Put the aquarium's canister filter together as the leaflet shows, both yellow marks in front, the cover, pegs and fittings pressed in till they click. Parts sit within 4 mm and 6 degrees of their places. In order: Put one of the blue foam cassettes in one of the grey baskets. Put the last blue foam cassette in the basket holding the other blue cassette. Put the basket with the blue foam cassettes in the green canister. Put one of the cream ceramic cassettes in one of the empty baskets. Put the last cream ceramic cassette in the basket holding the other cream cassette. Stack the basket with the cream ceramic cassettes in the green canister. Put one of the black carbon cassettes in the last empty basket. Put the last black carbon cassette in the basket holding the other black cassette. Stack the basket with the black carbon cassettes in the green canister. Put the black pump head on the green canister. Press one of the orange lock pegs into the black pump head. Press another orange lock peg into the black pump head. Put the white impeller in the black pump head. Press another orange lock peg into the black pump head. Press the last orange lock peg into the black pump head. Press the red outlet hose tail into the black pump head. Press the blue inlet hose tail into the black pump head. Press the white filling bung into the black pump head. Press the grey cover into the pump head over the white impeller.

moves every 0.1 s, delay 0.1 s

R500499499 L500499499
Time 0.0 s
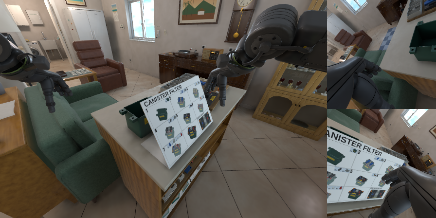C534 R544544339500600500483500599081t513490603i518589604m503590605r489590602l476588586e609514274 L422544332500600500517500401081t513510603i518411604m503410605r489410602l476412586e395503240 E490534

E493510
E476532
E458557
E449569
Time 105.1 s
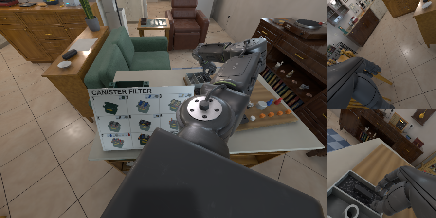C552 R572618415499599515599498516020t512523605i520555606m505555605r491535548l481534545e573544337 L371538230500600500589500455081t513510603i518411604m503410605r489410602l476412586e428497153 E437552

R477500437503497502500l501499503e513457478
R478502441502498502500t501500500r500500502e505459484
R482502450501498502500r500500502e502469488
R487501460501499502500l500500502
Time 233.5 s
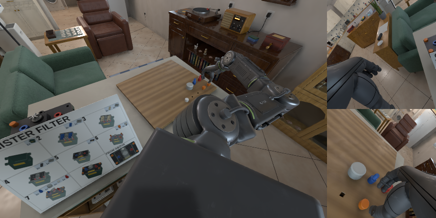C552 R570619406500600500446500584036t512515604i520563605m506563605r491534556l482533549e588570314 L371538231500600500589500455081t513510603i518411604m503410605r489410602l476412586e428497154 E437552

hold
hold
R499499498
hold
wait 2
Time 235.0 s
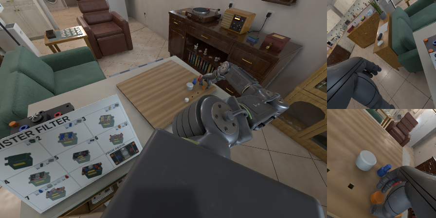C552 R570633405500600500446500584032t512517604i520562605m505562605r491534556l482533550e585576314 L371538231500600500589500455081t513510603i518411604m503410605r489410602l476412586e428497153 E437552

hold
Rt500503500i500498500m500498500
Rt500505500i500496500m500496500
Ri500496500m500496500
Rt500504500i500496500m500496500
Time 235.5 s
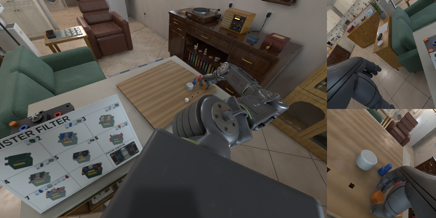C552 R570633405500600500446500584027t513520604i520559605m505559605r491534556l482533550e585576314 L371538231500600500589500455081t513510603i518411604m503410605r489410602l476412586e428497154 E437552

Rt500504500i500496500m500496500
Rt500504500i500496500m500496500
Rt500504500i500496500m500496500
Rt500502500i500496500m500500501
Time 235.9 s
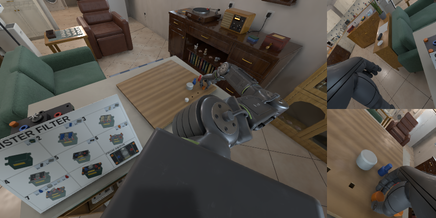C552 R570633405500600500446500584018t513524605i520554605m505555605r491534556l482533550e585576314 L371538231500600500589500455081t513510603i518411604m503410605r489410602l476412586e428497154 E437552

Rt500499500i500495500m500501500
Rt500505499i500498500m500497499
Rt501516495i499494498m500492497r500500498l501500499
Rt502519494i499494497m499491497l501500498
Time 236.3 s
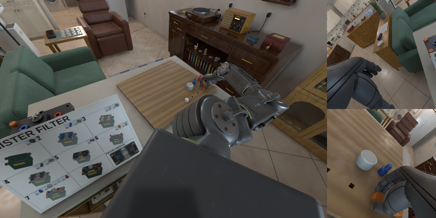C552 R570633405500600500446500584017t512524605i520552606m505554605r491534556l482533550e585576314 L371538231500600500589500455081t513510603i518411604m503410605r489410602l476412586e428497154 E437552

R501498499t502520493i498492497m499491497r500500497
R501491499t502520493i498491497m499490496l501500498
R499482499r500500498l500500498
R493470497500498500500r500500498
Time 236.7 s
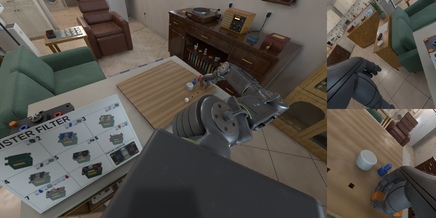C552 R570632405500600500446500584014t513527604i520552605m504554605r492534553l483533547e586575314 L371538231500600500589500455081t513510603i518411604m503410605r489410602l476412586e428497153 E437552

R485462494500495500500i499490496r500500498l500500498
R469464488500492500500t502520492i499489496m500489495r500500498
R454470482500491500500t502523490i498488495m500488494r500500498l500501498
R443477478500490500500t503525489i498488496m500486494r500500498
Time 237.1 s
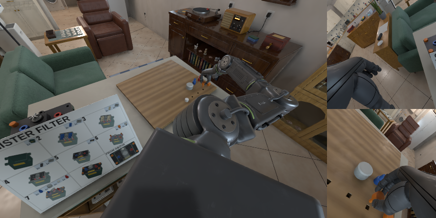C552 R564621403501600500441500581013t513527604i520551605m504554605r492534550l482533545e588570312 L371538231500600500589500455081t513510603i518411604m503410605r489410602l476412586e428497154 E437552

R438482476500490501500t503526488i497487495m500486493r500501498e503494498
R436485476500489501500l500501499e500496503
R435487475499489501500r500501499e498496507
R435487475499489501500e496495511
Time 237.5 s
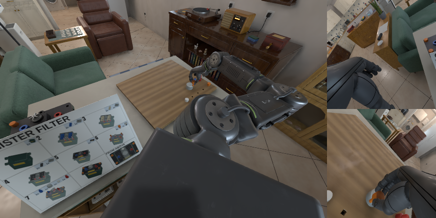C552 R543614396501600501432500573013t513528604i519552605m504554605r492534548l482535544e589567313 L371538231500600500589500455081t513510603i518411604m503410605r489410602l476412586e428497154 E437552

R435487475499489501500e494495515
R435487476500490501500t502526488r500501499e491495519
R436487476500490501500e488495523
R436487476500490501500e486493526
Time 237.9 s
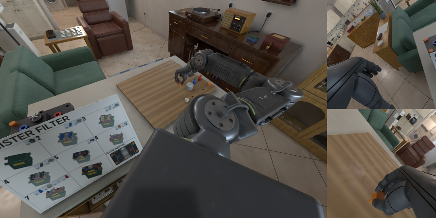C552 R521610388501600500423500564013t513528604i519552605m504554605r492535548l482535543e587565319 L371538231500600500589500455081t513510603i518411604m503410605r489410602l476412586e428497154 E437552

R436487475499489501500e482493530
R436487475499489501500e478492533
R436487476500489500500e473491536
R437487476500489500500
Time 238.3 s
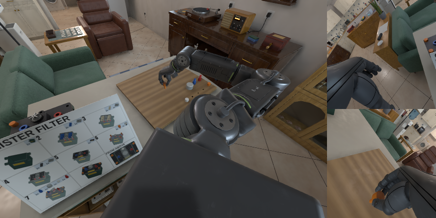C552 R499606380500600500416500554013t513528604i519552605m504554605r492536547l482535543e580562330 L371538231500600500589500455081t513510603i518411604m503410605r489410602l476412586e429497154 E437552

R437487476500490501500
R437487475500490501500t501525489r500501499
R437486475500490501500
R436486475500489501500
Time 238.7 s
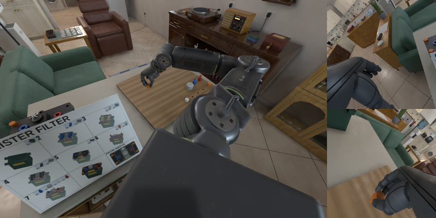C552 R477602372501600500410501543013t513528604i519552605m504554605r492536547l482535543e567557342 L371538231500600500589500455081t513510603i518411604m503410605r489410602l476412586e429497153 E437552

R436486476500489501500
R436487476500489501500
R437487476500490501500
R437487476500490501500
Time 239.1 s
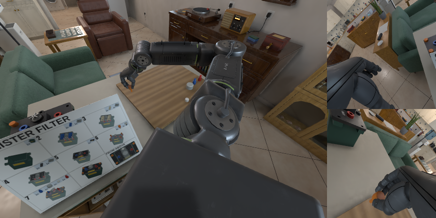C552 R455597364501600500405501531013t513528604i519552605m504554605r492536547l482535543e549549353 L371538231500600500589500455081t513510603i518411604m503410605r489410602l476412586e429497153 E437552

R437487475500490501500e437475515
R436486476500490501500e436477511
R436486476501490501500e436479506
R437486476501490501500e436483501
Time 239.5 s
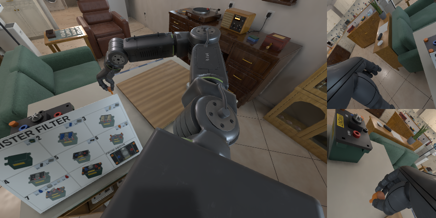C552 R433593357501600500402501520013t513528604i519552605m504554605r492536547l482535543e528542357 L371538231500600500589500455081t513510603i518411604m503410605r489410602l476412586e429496153 E437552

R437487476500489501500e435485496
R437488476500489501500e435486491
R436490477500490501500e436492487
R439495478501491501500e438498484
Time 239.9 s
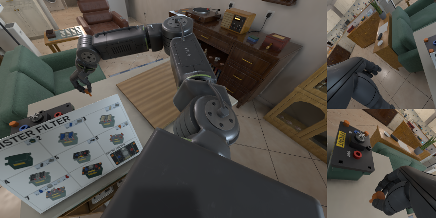C552 R411589349501600500400501507013t513528604i519552605m504554605r492536547l482535543e506537355 L371538230500600500589500455081t513510603i518411604m503410605r489410602l476412586e429497153 E437552

R444502479500491501500e442502481
R456510483500492501500e454507483
R469514488500494502500t500525489
R483511494
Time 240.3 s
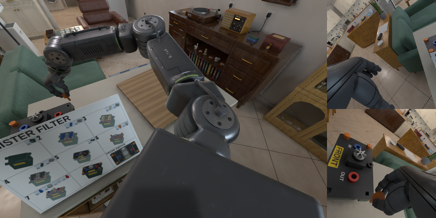C552 R393590342501600500400501497013t512528604i519552605m504554605r492536547l482535543e489538350 L372538230500600500589500455081t513510603i518411604m503410605r489410602l476412586e430496153 E437552

hold
hold
hold
hold
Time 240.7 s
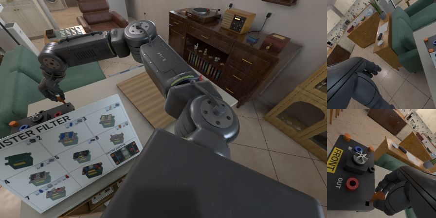C552 R390593341500600500400500495013t510528604i519551605m504555605r492536547l482535543e487539349 L372538230500600500589500455081t513510603i518411604m503410605r489410602l476412586e430497153 E437552

hold
hold
R501499500
R502499501
Rt504525489m500484493
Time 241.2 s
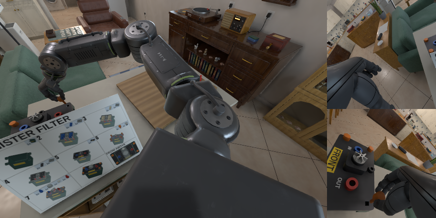C552 R390593341500600500400500495013t510528604i519551605m504555605r492536547l482535543e487539349 L372538230500600500589500455081t513510603i518411604m503410605r489410602l476412586e430497153 E437552

hold
hold
hold
R502502498
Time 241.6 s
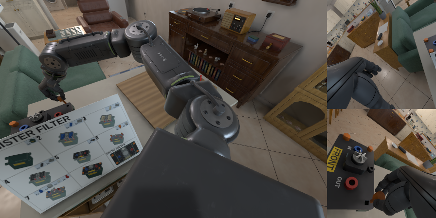C552 R390593341500600500400500495013t511528604i519551605m503554605r492536547l482535543e488540349 L372538230500600500589500455081t513510603i518411604m503410605r489410602l476412586e430497153 E437552

R502504497499500500500
R502506497
R501506498
R501505499
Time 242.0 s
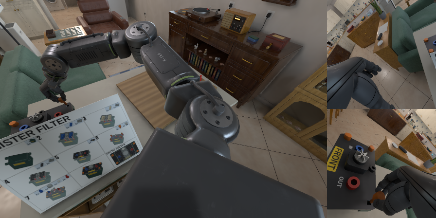C552 R390595341500600499400500495013t511528604i519551605m503554605r492536547l482535543e487540349 L372538230500600500589500455081t513510603i518411604m503410605r489410602l476412586e430497153 E437552

R501504499
hold
R501502500
R501502500
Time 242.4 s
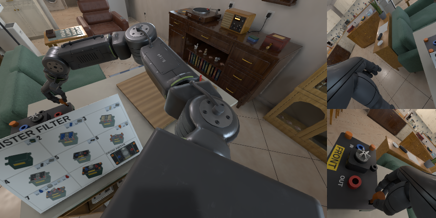C552 R390596341500600499400500495013t511528604i519551605m503554605r492536547l482535543e487541349 L372538230500600500589500455081t513510603i518411604m503410605r489410602l476412586e430497153 E437552

R501504500
R501504499
R502505499
hold
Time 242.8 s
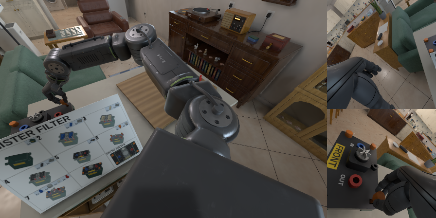C552 R390598341500600499400500495013t511528604i519551605m503554605r492536547l482535543e487542349 L372538230500600500589500455081t513510603i518411604m503410605r489410602l476412586e430497153 E437552

hold
hold
hold
hold
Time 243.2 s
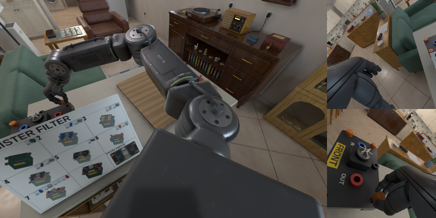C552 R390598341500600499400500495013t511528604i519551605m503554605r492536547l482535543e487542349 L372538230500600500589500455081t513510603i518411604m503410605r489410602l476412586e430497153 E437552

Ri498486494m501484492
hold
hold
R501503499
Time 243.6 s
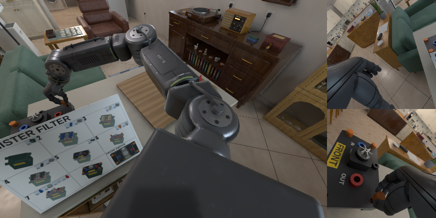C552 R390598341500600499400500495013t511527604i518551605m503554605r492536547l482535543e487542349 L372538230500600500589500455081t513510603i518411604m503410605r489410602l476412586e430497153 E437552

R501507499t503522491i499488495m501486494
R501510499t502517494i500491497m502489496l500500499
R501512499t503520492i499489496m501488495
R501513500t503523490i499488495m500487494
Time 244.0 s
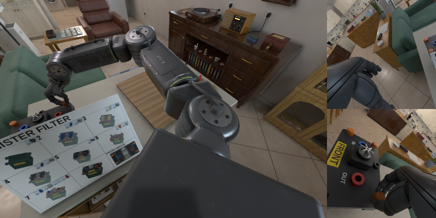C552 R390600341500600499400499495014t511526604i520551605m505554605r492536547l482535542e487543349 L372538230500600500589500455081t513510603i518411604m503410605r489410602l476412586e429497153 E437552

R501513500499500499500t504527489i498487495m499486494
R501516500i498488495
R501517500
R501516500t505528488i498490496
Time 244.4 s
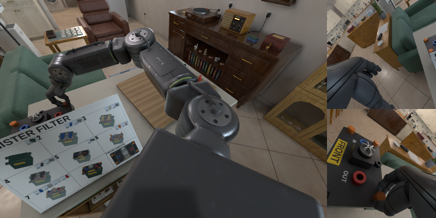C552 R389603341500600498400500495013t510527604i520549604m504554604r492536546l482535542e485545350 L371538231500600500589500455081t513510603i518411604m503410605r489410602l476412586e429497154 E437552

R501511499
R502504499
R501499499
R501498499
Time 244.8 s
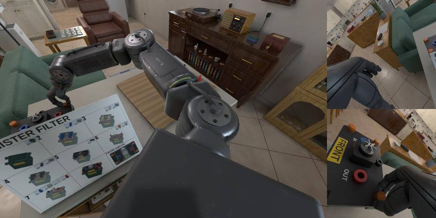C552 R390603341500600498400500495013t510527604i520549604m504554604r492536546l482535542e486545349 L371538231500600500589500455081t513510603i518411604m503410605r489410602l476412586e429497154 E437552

R501498499500500500500
hold
hold
hold
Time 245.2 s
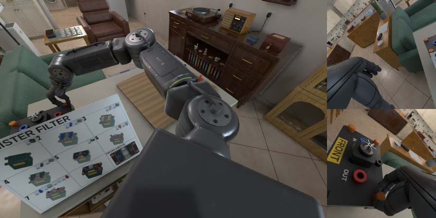C552 R390603341500600498400500495013t510527604i520550604m504554605r492536546l482535542e487545349 L372538230500600500589500455081t513510603i518411604m503410605r489410602l476412586e430497153 E437552

hold
R501498498t503514495i499494498m500492497
R501496498t499500500i500499500m500499500
R501490498t500499500i500501500m500501500
R502483499t500499500i500502500m500502500
R510474503500503500500t500499500i500503500e509486503
R521471507500507500500t500496500i500504500m500503500r500500501l500500501e519481507
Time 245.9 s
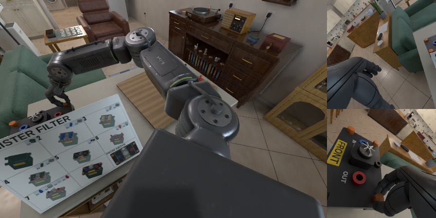C552 R391599340500600498400500495016t510525604i520551605m504556605r492536546l482535542e488542350 L372538230500600500589500455081t513510603i518411604m503410605r489410602l476412586e430497153 E437552

R537478513500511500500t501492500i500508500m500507500r500499504l501498502
R551488519500513500500t502493500i500508500m501505500r500497504l500499503
R560499523500514500500i500506501m501502500r500499504l501499505
R564505524500515499500
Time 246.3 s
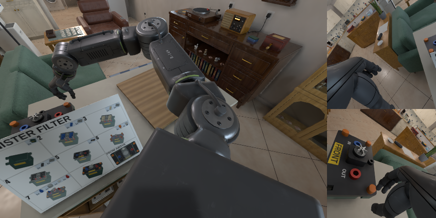C552 R403593345499600499400499508030t511518604i520559605m505562605r492534550l482534545e503538355 L372539230500600500589500454081t513510603i518411604m503410605r489410602l476412586e430497153 E437552

R564508524500515499500t501499500r500500502
R564509524500515499500l500499502
R564509524500515499500r500500502l500500501
R565509524500515499500l500500502
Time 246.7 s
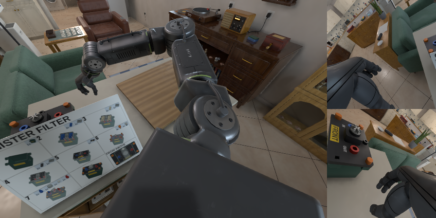C552 R424595354499600499403499525032t512517604i520561606m505561605r492534553l482533549e524542357 L371538230500600500589500454081t513510603i518411604m503410605r489410602l476412586e429497153 E437552

R565509524500514499500r500500502
R565510524500514499500
R564510524500515499500
R564510524500515499500r500499501
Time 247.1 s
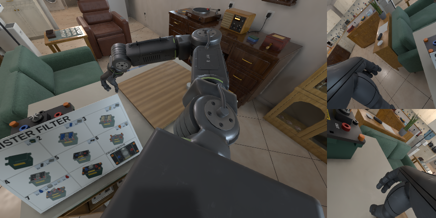C552 R446599362499600499409499541032t512517604i520561606m505561605r492534555l482533550e545548354 L371538230500600500589500454081t513510603i518411604m503410605r489410602l476412586e429497153 E437552

R564509524500515499500e554523475
R564509524500515499500
R564509523500515499500
R564510523500515499500
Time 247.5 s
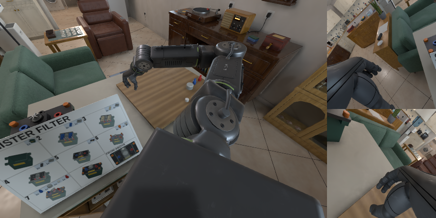C552 R467601371499600499418499557032t512517604i520561606m505561605r492533556l482533550e564556345 L371538231500600500589500454081t513510603i518411604m503410605r489410602l476412586e429497153 E437552

R565510524500514499500
R565509524500514499500e537517464
R565509524500515499500
R564509523500515499500
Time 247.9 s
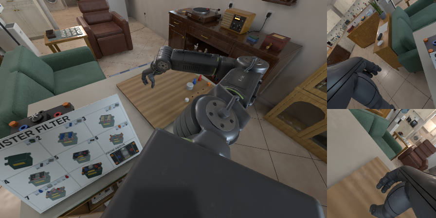C552 R488605379499600499428500570032t512517604i520561606m505561605r492533556l482533550e577562333 L371538231500600500589500454081t513510603i518411604m503410605r489410602l476412586e429497153 E437552

R564509524500515499500
R564509524501515499500e521509469
R564509524501515499500e518509471
R564509523501515499500e515507474
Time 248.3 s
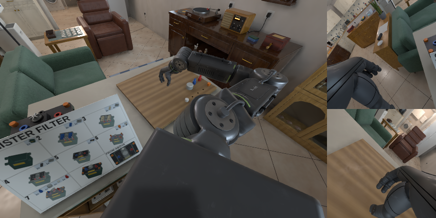C552 R510608387499600499442500581032t512517604i520561606m505561605r492533556l482533550e585565322 L371538231500600500589500455081t513510603i518411604m503410605r489410602l476412586e429497154 E437552

R564509523500515499500e512504478
R563508523500515499500e510503481
R563509523500515499500e507504485
R563509523501514499500
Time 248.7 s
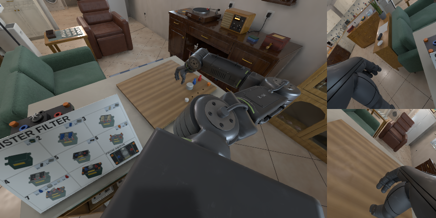C552 R531611396499600499457500590032t512517604i520561606m505561605r492533556l482533550e588566315 L371538231500600500589500455081t513510603i518411604m503410605r489410602l476412586e428497154 E437552

R564509524501515499500
R564508524501515499500
R564508524500515499500
R563508523501514500500e498503503
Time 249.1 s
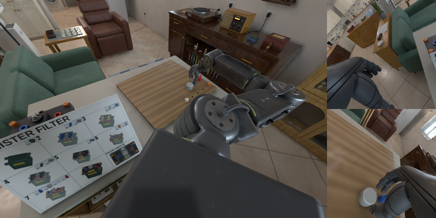C552 R553615404499600499473500596032t513517604i520561606m505561605r492533556l482533550e589566313 L371538231500600500589500455081t513510603i518411604m503410605r489410602l476412586e428497154 E437552

R560508522501514499500e496504506
R556508521501513499500e494505510
R546506518501511499500
R535504513501509499500
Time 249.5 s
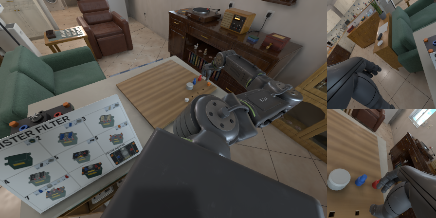C552 R573618412499600499489500599032t513517604i520561606m505561605r492533556l482533550e587568316 L371538231500600500589500455081t513510603i518411604m503410605r489410602l476412586e428497154 E437552

R521502508
hold
hold
hold
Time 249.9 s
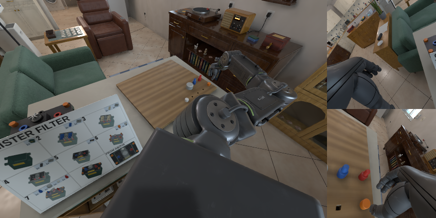C552 R580619415500600500495500600032t513517604i520561606m505561605r492533556l482533550e586568317 L371538231500600500589500455081t513510603i518411604m503410605r489410602l476412586e428497154 E437552

R500498499500500500500
hold
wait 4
R499499499
R498499499
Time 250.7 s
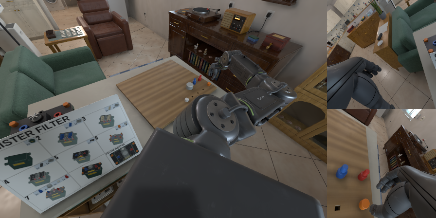C552 R580619415500600500495500600032t513517604i520561606m505561605r492533556l482533550e586568318 L371538231500600500589500455081t513510603i518411604m503410605r489410602l476412586e428497154 E437552

hold
hold
hold
R501509498
R502519497
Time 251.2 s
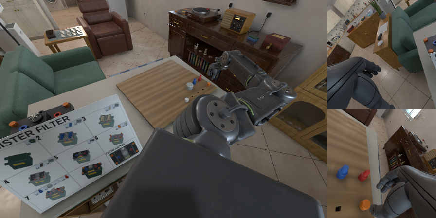C552 R580619415500600500495500600032t513517604i520561606m505561605r492533556l482533550e586568318 L371538231500600500589500455081t513510603i518411604m503410605r489410602l476412586e428497154 E437552

R502529497
R501532498
R501529498
R500522499
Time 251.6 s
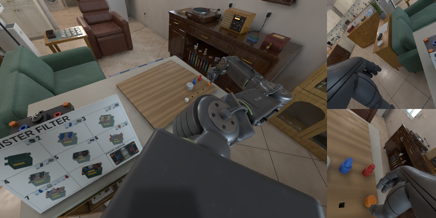C552 R580629414500600500495500600032t513517604i520561606m505561605r492533556l482533550e585572318 L371538231500600500589500455081t513510603i518411604m503410605r489410602l476412586e428497154 E437552

hold
R500505499
hold
hold
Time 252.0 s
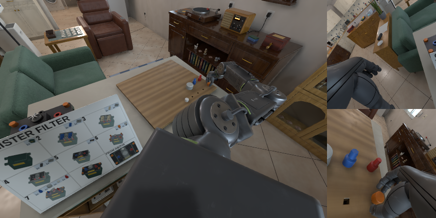C552 R580633414500600500495500600032t513517604i520561606m505561605r492533556l482533550e584573318 L371538231500600500589500455081t513510603i518411604m503410605r489410602l476412586e428497154 E437552

hold
Rt500502500i500496500m500498500
Rt500504500i500494500m500495500
Rt500504500i500494500
Rt500504500i500494500m500495500
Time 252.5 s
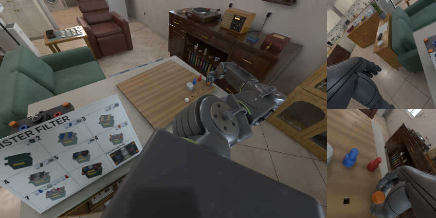C552 R580633414500600500495500600026t513519604i520557606m505558605r492533556l482533550e584573318 L371538231500600500589500455081t513510603i518411604m503410605r489410602l476412586e428497154 E437552

Rt500503500i500494500m500495500
Rt500503500i500494499m500495500
Rt500504500i500494499m500495500
Rt500501500i500499500m500499500
